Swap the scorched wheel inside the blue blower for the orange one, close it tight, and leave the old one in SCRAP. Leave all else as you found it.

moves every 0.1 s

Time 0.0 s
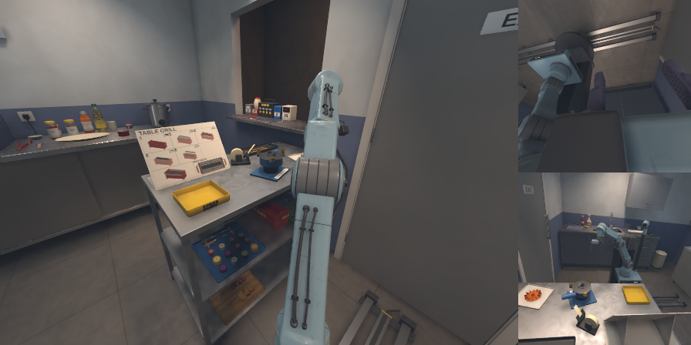C525 R545551403500600500575500566072e526542336 E459525

hold
R500499500
R500496500e500496500
R500492500e500491499
R500487500e500486499
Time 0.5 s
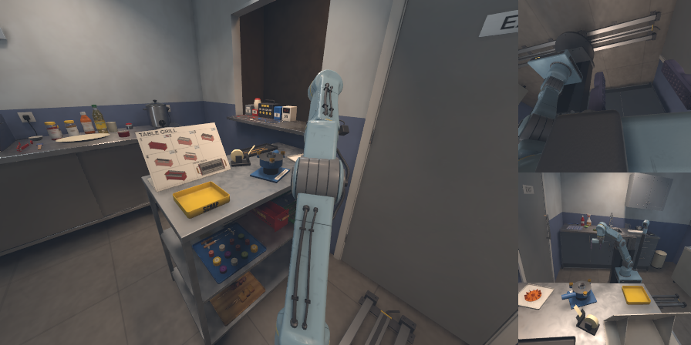C525 R545550403500600500575500566072e526543336 E459525

R500484500e500483500
R500480500e500482501
R500477500e501484505
R500476501e502486508
R500476501e501484506
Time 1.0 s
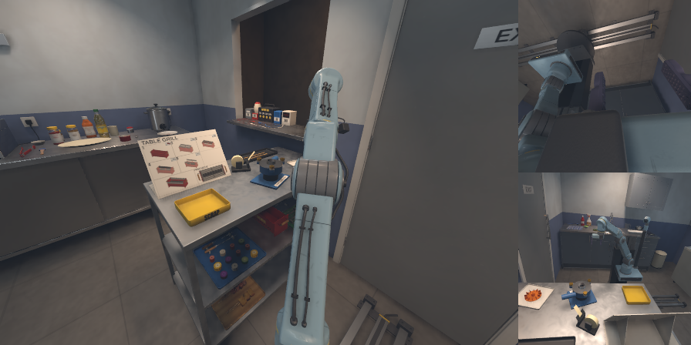C525 R545549403500600500575500566072e526545338 E459525

R500479500e500480501
R500481500e500479499
R501480500e500480500
R501480500e500480501
R500481500e500480500
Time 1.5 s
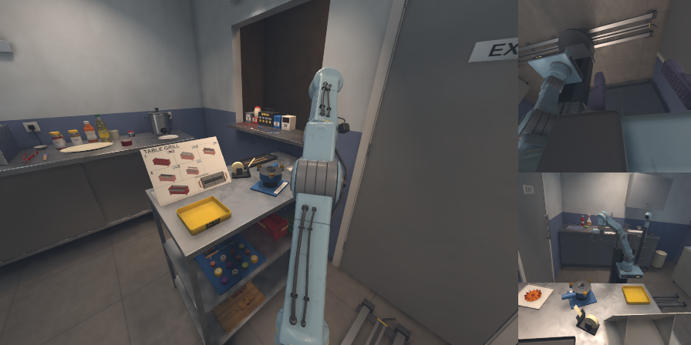C525 R545549403500600500575500566072e526545338 E459525

R499480500e500481501
R500480500e501481501
R500481501e500480500
R500480500e500480501
R500479500e500481501
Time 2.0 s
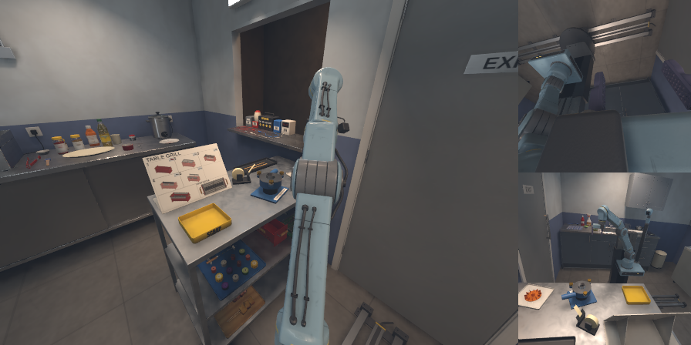C525 R545549403500600500575500566072e527545339 E459525

R500480500e500479499
R500481500e500478498
R500479500e500480500
R501480500e500480500
R500480501e500480500
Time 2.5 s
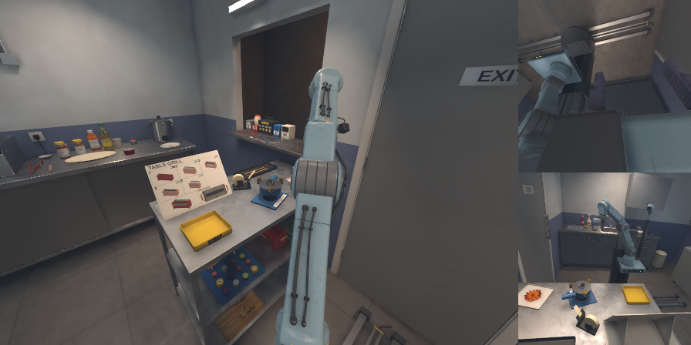C525 R545549403500600500575501566072e526545338 E459525

R500479500e500480500
R500480500e500480501
R500480500e500480500
R500480500e500480500
R500479500e500480500
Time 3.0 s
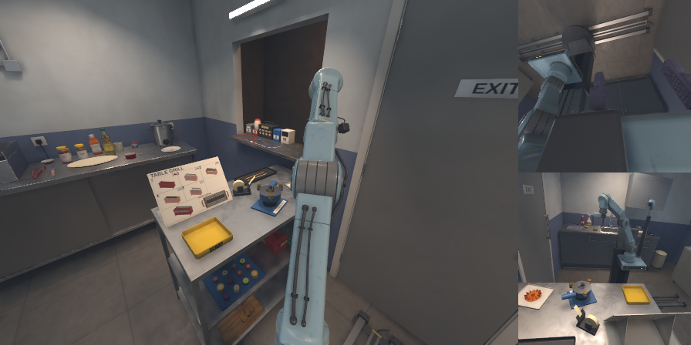C525 R545549403500600500575500566072e527545339 E459525

R500480500e500480500
R500481500e500479499
R500481500e500480499
R500480500e500480500
R500481500e500478499
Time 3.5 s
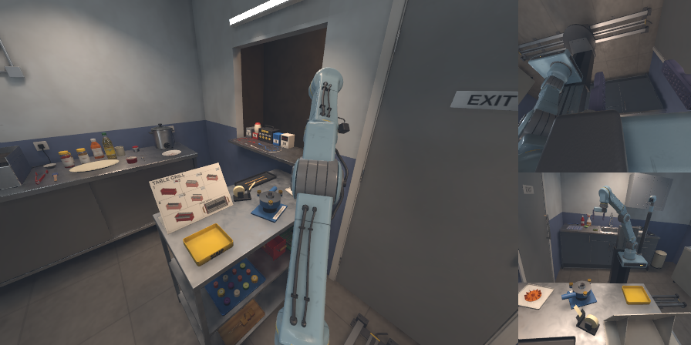C525 R545549403500600500575500566072e527545338 E459525

R500484500e499476495
R500488500e499477493
R500492500e499486496
R500496500e500495500
hold
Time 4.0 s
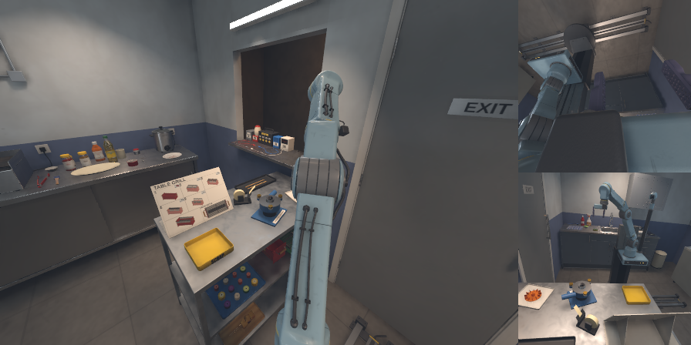C525 R545551403500600500575501566072e526542336 E459525

hold
hold
hold
R489507498
R478515497500500500495
R468520495
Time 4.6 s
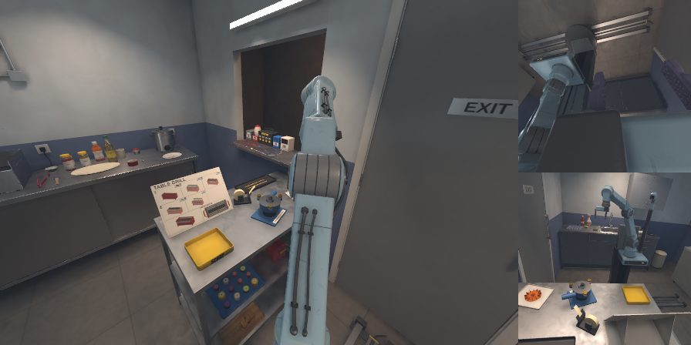C525 R539555402500600499575501566069e523538331 E459525

R462526495500500500493
R457529495
R455530494501500500497
R456530494
R456530494500500500497
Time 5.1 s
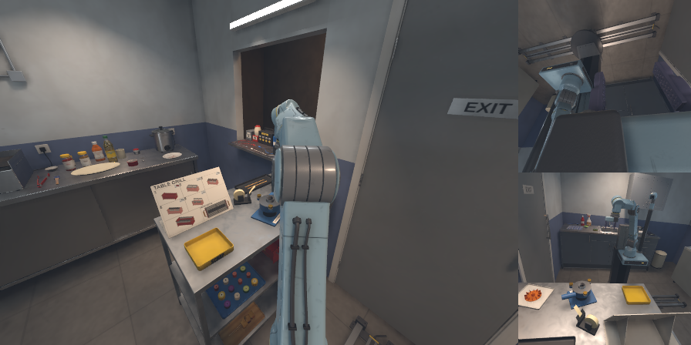C525 R515572399500600500575500566060e514531319 E459525

R456530495
R456531494
R456530493
R456530494500500500495
R459528495500510500500
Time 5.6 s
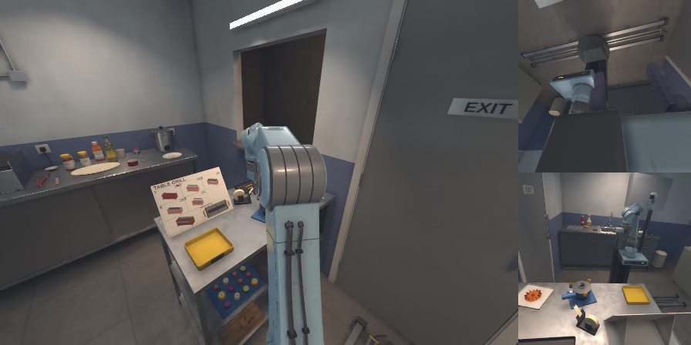C525 R491589396500600499577501564054e507530316 E459525

R464525496501525500500
R467522496501535500500
R469521496500539501500
R471520496500540501500
R473519496500540500495
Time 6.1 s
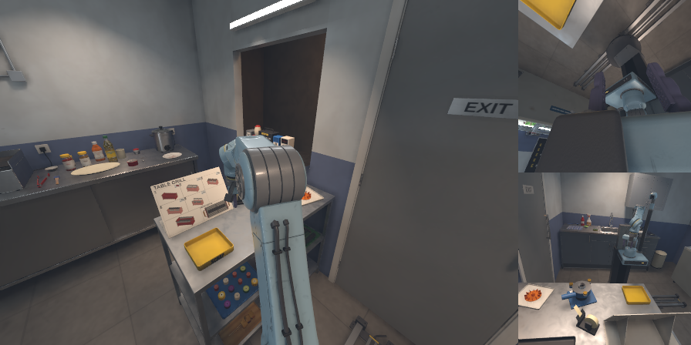C525 R474601393500600500600500503054e500531317 E459525

R471520496500541500500
R471520496500541500497
R471519496500540501500
R471520496500541501500
R470521496500542501497
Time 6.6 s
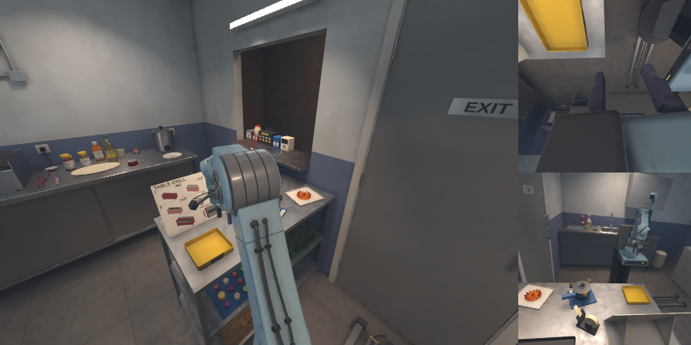C525 R457612391500600500573500431046e490534320 E459525

R470522496500543500500
R470521496500543500500
R469521496500543501500
R468522495500545501500
R468522496500545501495
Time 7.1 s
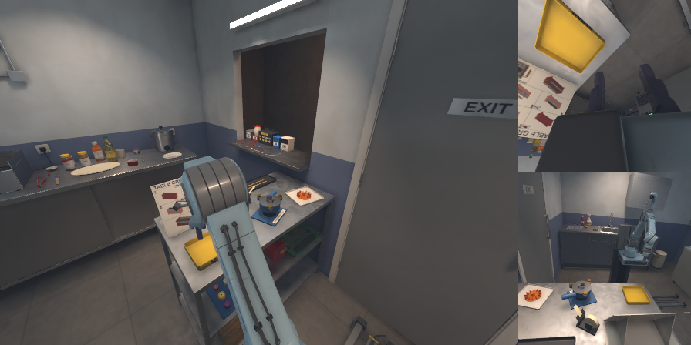C525 R440624389500600500498500400043e476539322 E459525

R467522496500545501500
R466523495500547501500
R466524495500548500500e468518500
R466524495499548500496
R466524495500549501500
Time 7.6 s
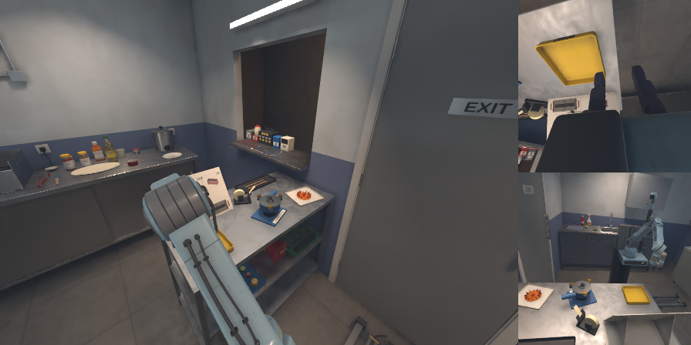C525 R421637386500600500420500440036e458549322 E459525

R464525495500550501500
R470522495500542500500e460528487
R480515497500529500500e458530479
R485510497500522501500e458533476
R490506499500513501500e472524483
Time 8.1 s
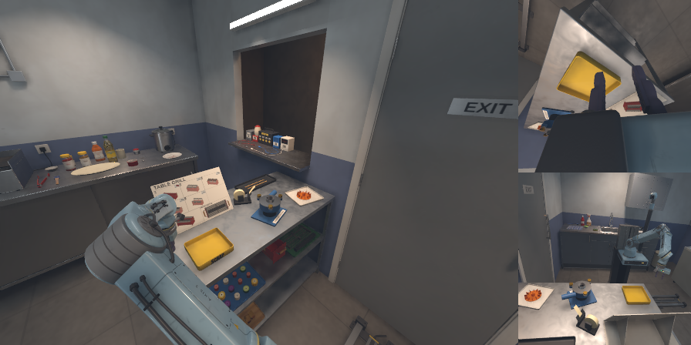C525 R409646384500600500400500499036e436565314 E459525

hold
R501500501
R500500500500500500500
hold
hold
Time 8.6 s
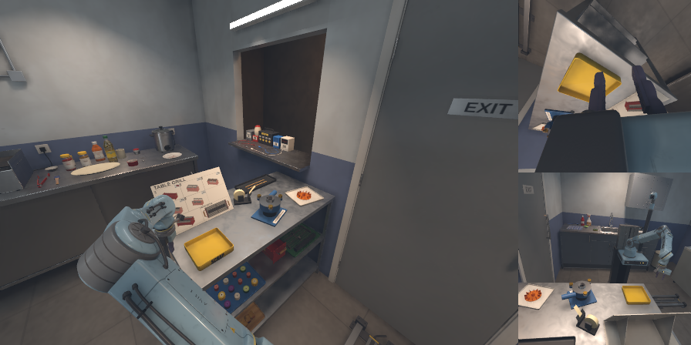C525 R408647384500600500400500500036e433568312 E459525

B500497500
B500491500
R501500500 B500484500
B500477500
B500469500
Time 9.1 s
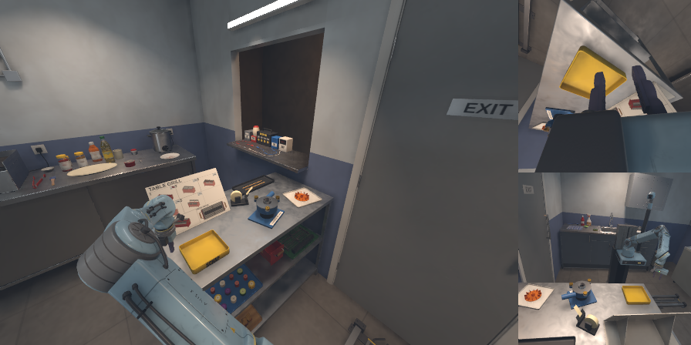C525 R408647384500600500400500500036e432568311 E459525

B500463500
B500456500
B500451500
B500446500
B500442500
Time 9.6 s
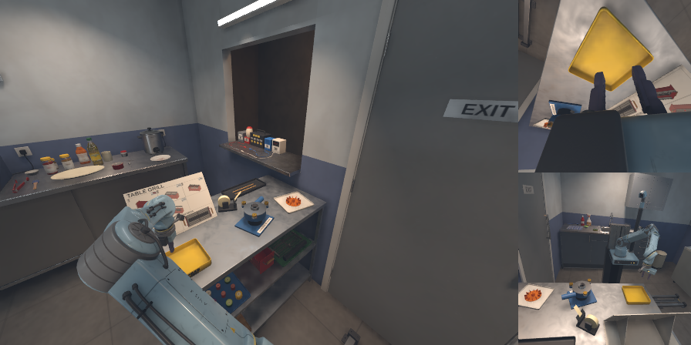C525 R408647384500600500400500500036e431568310 E459525

B500438500
B500436500
B500432500
B500431500
B500432500
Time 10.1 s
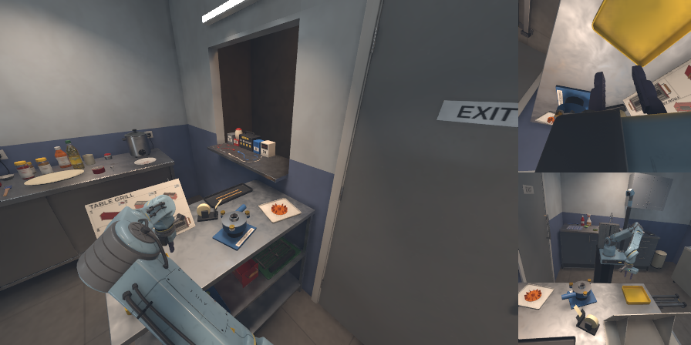C525 R408647384500600500400500500036e430568310 E459525

B500431500
B500432500
B500434500
B500436500
B500440500
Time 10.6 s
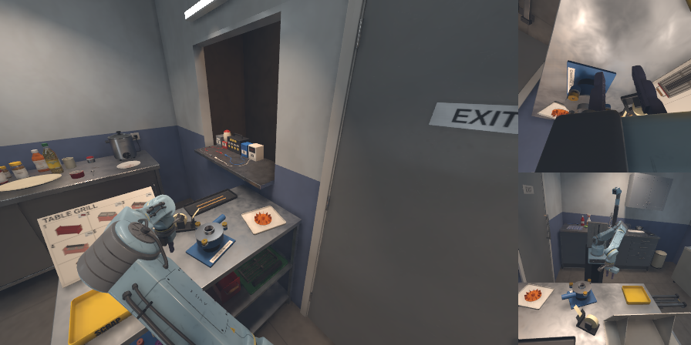C525 R408647384500600500400500500036e430568310 E459525

B500444500
B500449500
B500455500
B500460500
B500466500
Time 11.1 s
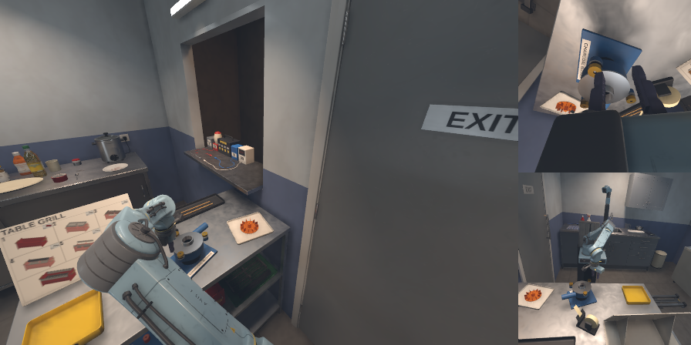C525 R408647384500600500400500500036e432568311 E459525

B500472500
B500480500
B500487500
hold
hold
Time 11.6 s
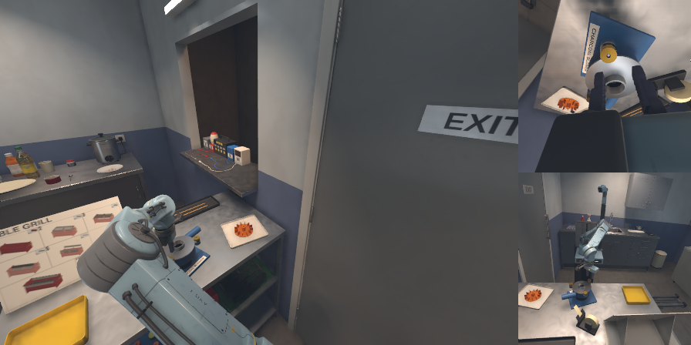C525 R408647384500600500400500500036e433568312 E459525

hold
hold
hold
hold
E501500
E514508
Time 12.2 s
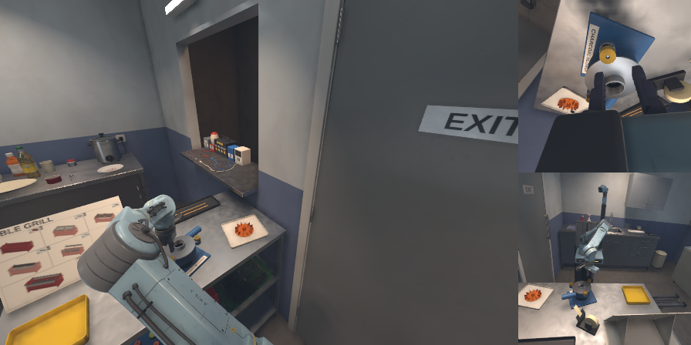C525 R409647385500600500400500501036e433568312 E459525

E542523
E575542
E600556
E609560
E597554
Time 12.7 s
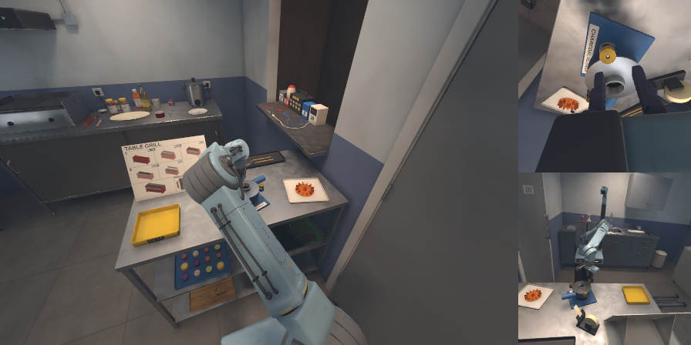C539 R484641409500600500410500543036e475562332 E484539

E567537
hold
hold
hold
hold
hold
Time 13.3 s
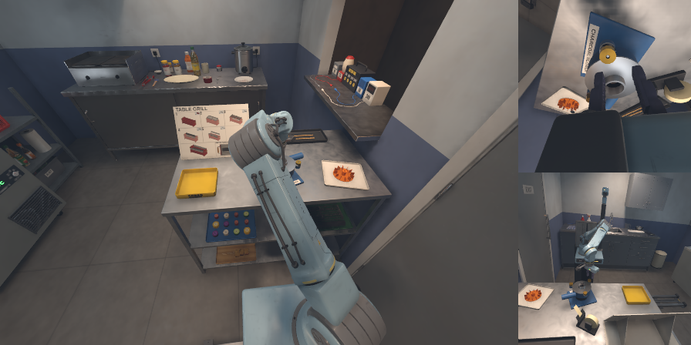C544 R515639409500600500419500558036e494560335 E494544

hold
R498507499500502500500e493506501
R496513498500504500500e487512501
R496510499500503500500
hold
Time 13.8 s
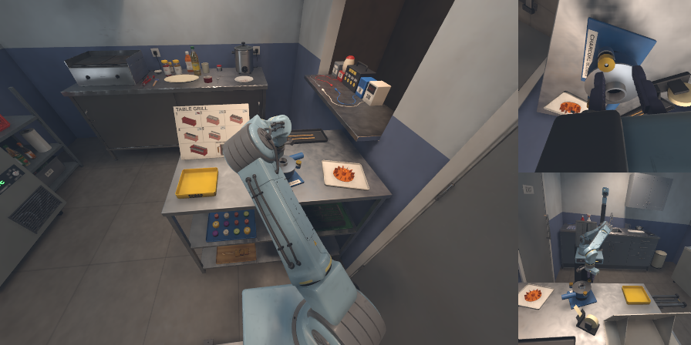C544 R514643408500600500421500561036e491563336 E494544

hold
hold
hold
R504509496500505500500e492508500
R506518493500509500500e485516501
R504520494500507499500e484519502
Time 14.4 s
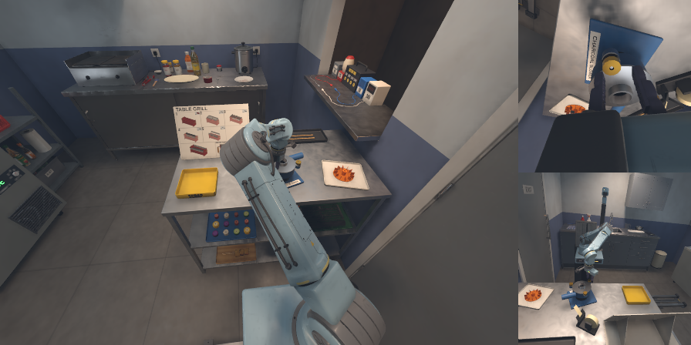C544 R515647407500600500426500567036e487567336 E494544

R502515497500503499483e487518503
R500509500e490515502
R498503502e494510502
Re497505501
R500500500500498500500
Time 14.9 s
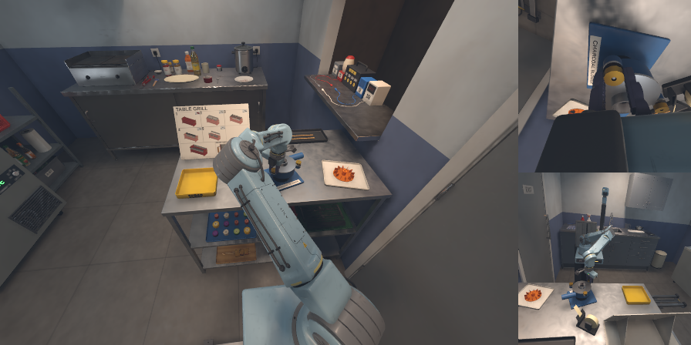C544 R516651407500600500427500569024e483573337 E494544

R501500500500491500500e498504501
R501500501500483500493e496508502
R502500502500473500504
R502500503500463500500
R501500504500453500500
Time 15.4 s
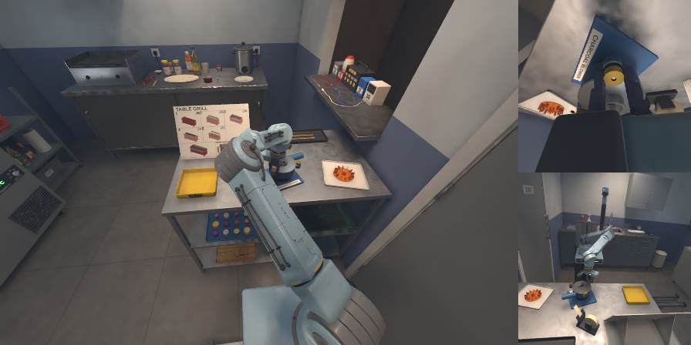C544 R516651408500600500406500534024e484573338 E494544

R501500505500446500500
R500500506500442500500
R498500506500441500500
R497500505500442500500
R496500504500443500500
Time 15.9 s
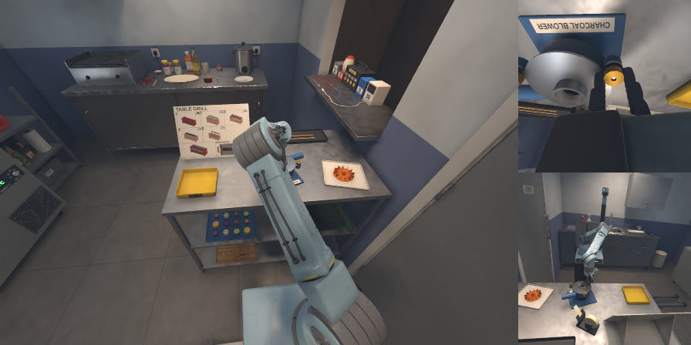C544 R515651411500600500425500433024e496564340 E494544

R495500503500443500500
R495500503500441499500
R495500501500442499500
R494500500500442500500
R495500499500442500500
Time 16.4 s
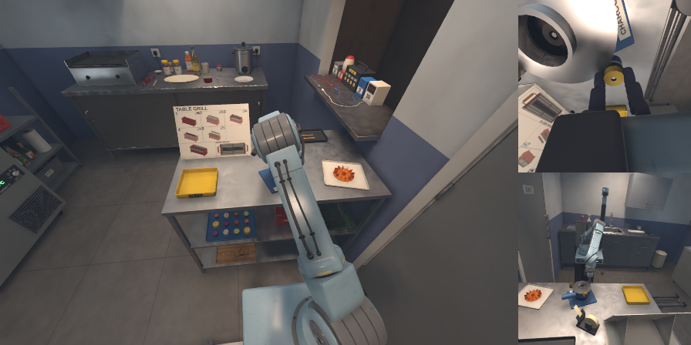C544 R512651412500600500525500403024e507559341 E494544

R495500498500442500500
R496500497500442500500
R497500496500442500500
R498500496500442500500
R499499495501442500500
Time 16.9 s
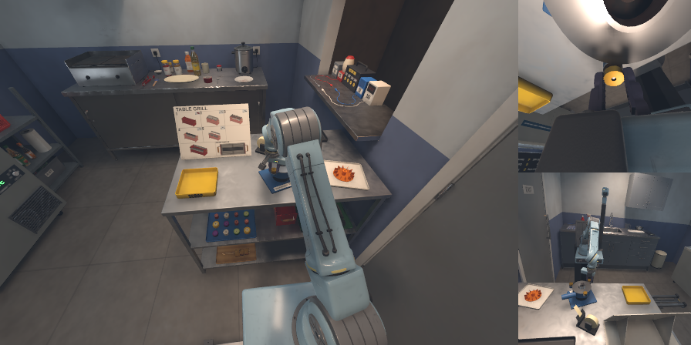C544 R510651409500600499598500480024e517555342 E494544

R500499495501443500500
R502499495501442500500
R503499496500442500500
R504499497500442499500
R504499498501442500500e517497501
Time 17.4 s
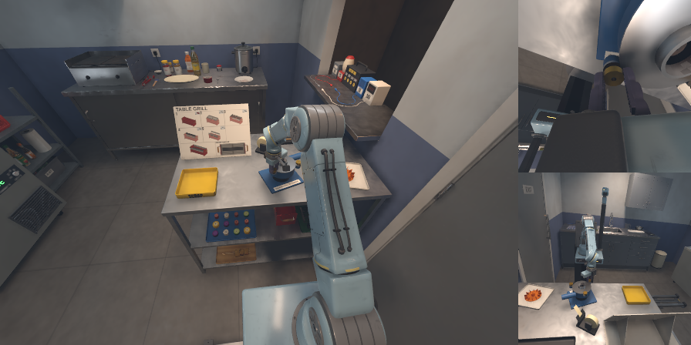C544 R511651406500600499562500578024e529552342 E494544

R505499499501442500500e518498501
R505499500501443500500
R505499501501444500500
R505499502500445500500
R505499503500445500500
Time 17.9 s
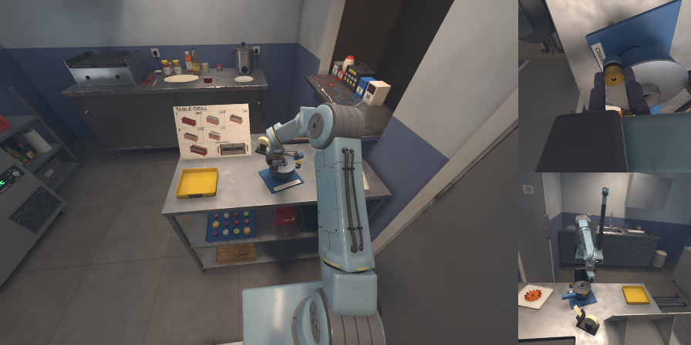C544 R514651406500600500460501591024e539553343 E494544

R504499504500447500500
R503499505500447500500
R502499505500452500500
R501499504500461500500e515508505
R501499503500474500500
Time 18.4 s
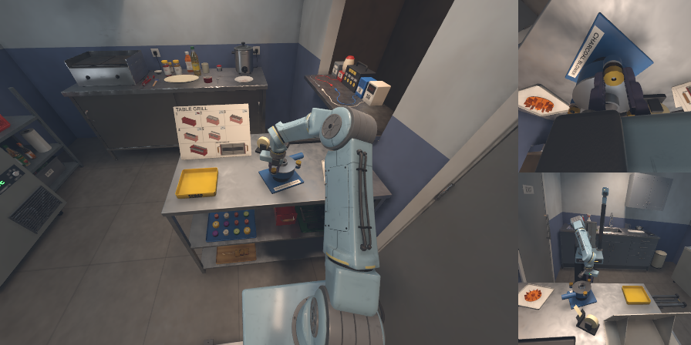C544 R516651408500600500403500523024e549557346 E494544

R500499502500490500500
R500499501500498500500
hold
R500500500500500500500
hold
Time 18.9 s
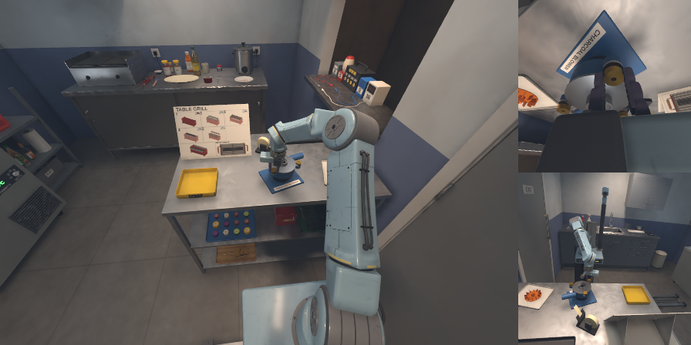C544 R516651408500600500401500512024e550558346 E494544

hold
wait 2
R500500500500501500510
hold
R500500500500500500500
hold
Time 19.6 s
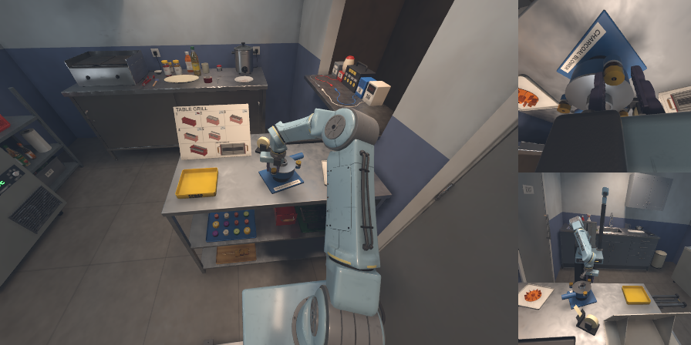C544 R516651408500600500401500513034e549558346 E494544

R500500499500504500500
R501500498500512500500
R501500496500523500500
R499500495500535501500
R497500495500545501500
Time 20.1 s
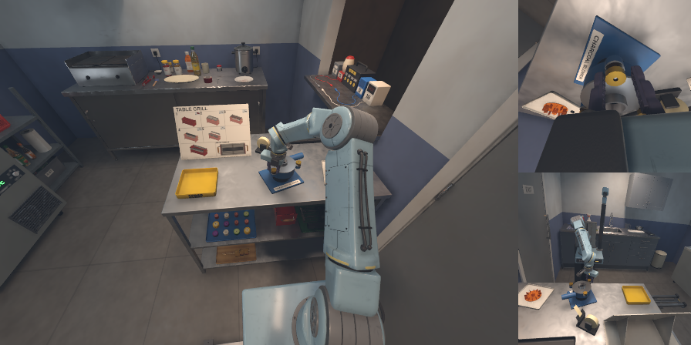C544 R516651407500600500415500553034e547556345 E494544

R496500495500550500500
R495500495500552500500
R494499496500553500500
R493500498500555500500
R492500500500554500500
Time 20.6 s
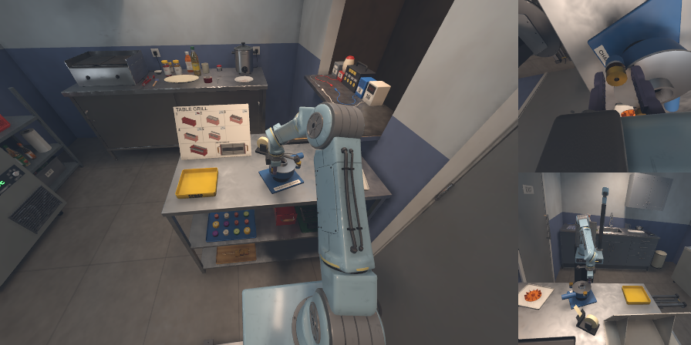C544 R513651405500600500501500600034e538552342 E494544

R493500502500555500500
R493500503500555500500
R493500504500556500500
R495500505500557500500
R496500506500558500500
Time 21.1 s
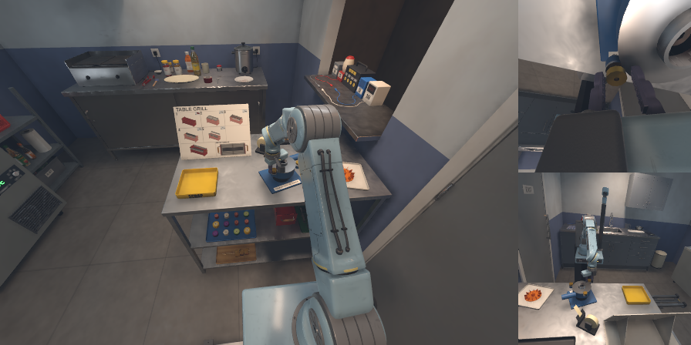C544 R510651407500600500588500547034e526553342 E494544

R497500507500557500500
R499500508500557500500
R501500507500557500500
R502500507500557500500
R504500507500557501500
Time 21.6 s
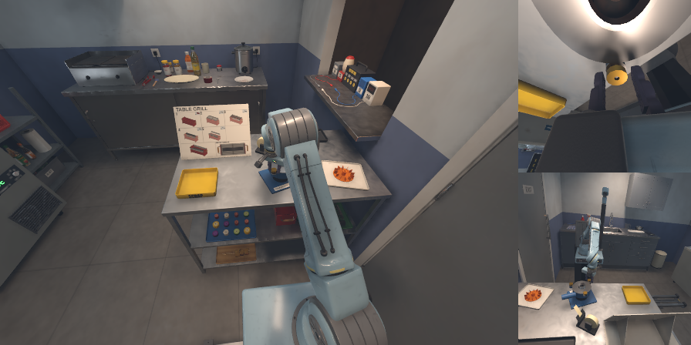C544 R510651411500600500582500443034e515556342 E494544

R506501506500558501500
R506501504500557500500
R507500503500558500500
R508500501500557500500
R509500500500557500500
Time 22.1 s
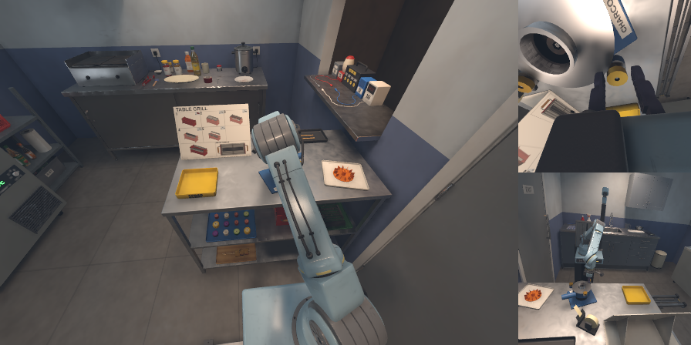C544 R514651413500600500487500401034e506560342 E494544

R507500497500558500500
R506501496500558500500
R506500495500558501500
R505500494500557501500
R503500493500556500500
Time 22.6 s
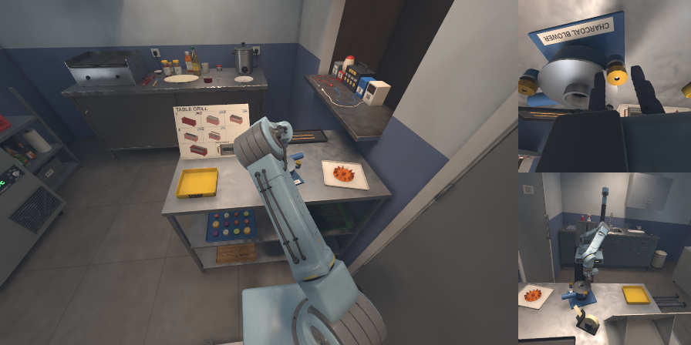C544 R517651410500600500406500467034e496565340 E494544

R501501493500555500500
R500500494500544500500
R500500496500530500485
R499500498500516500500
R497501500
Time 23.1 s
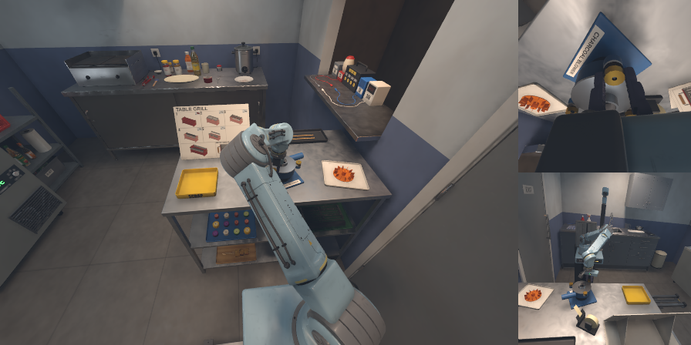C544 R516651408500600500404500527026e488569338 E494544

hold
R500500500500497500500
R500500501500486500492
R500500503500472500504
R500500504500458499500
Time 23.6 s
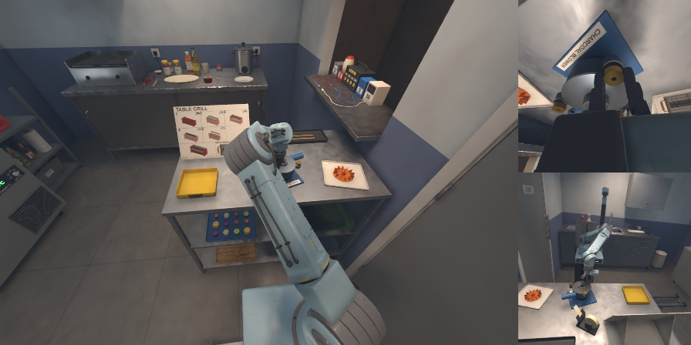C544 R516651409500600500400500497024e490568339 E494544

R499500505500449499500
R498500505500446500500
R497500505500444500500
R496500504500445500500
R495500503500445500500
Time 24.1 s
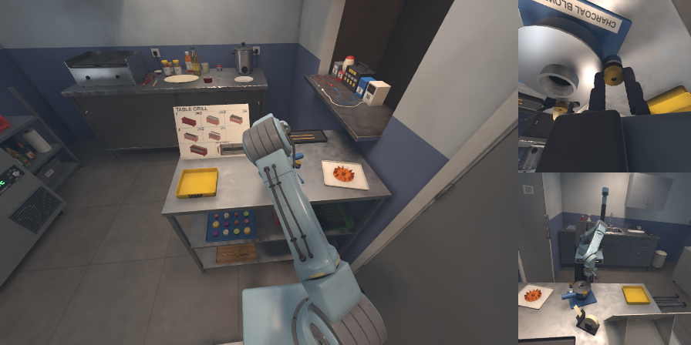C544 R515651411500600500452500413024e501562340 E494544

R495499502500445500500
R494499501500444500500
R494499500500445500500
R495499499500444500500
R495499498500446500500
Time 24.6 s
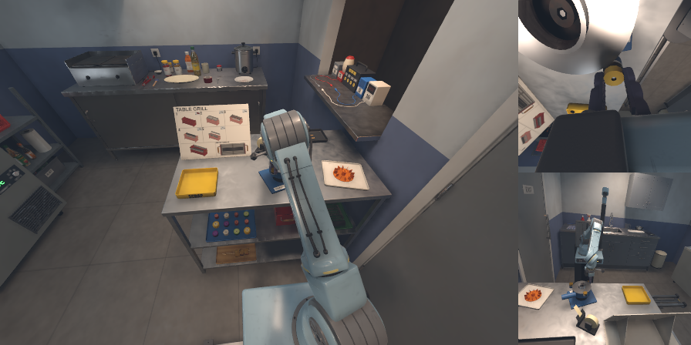C544 R512651411500600500552500415024e510558342 E494544

R496499497500445500500
R496499496501444500500
R497499496501445500500
R498499495501444500500
R499499495500445500500
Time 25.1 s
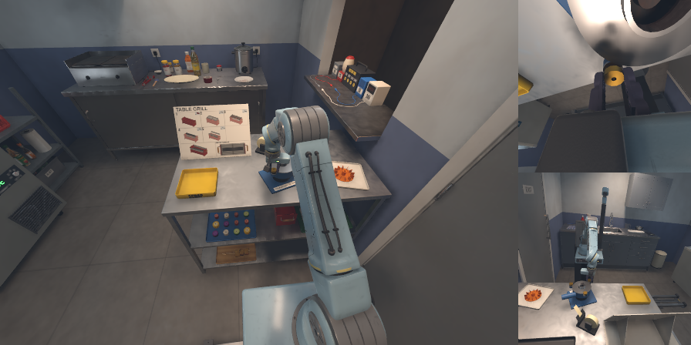C544 R510651408500600500600500504024e520554342 E494544

R501499495500444500500
R502498496501445500500
R503498496501445500500
R503498497501444500500
R504498498501445500500
